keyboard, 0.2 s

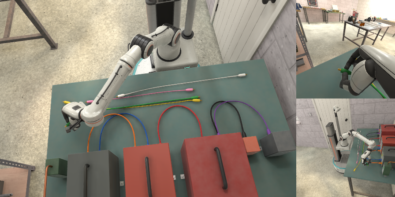R -510 1136 354, -39 89 -24, -63 -6 77, 2, tips 24 49 155, 26 80 157, 9 64 89, -14 61 79, -31 59 72. Base. Camera 2021, -7 92 40, 100 7 0

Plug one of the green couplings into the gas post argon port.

> a5 r8 s18 q8 j1 x2
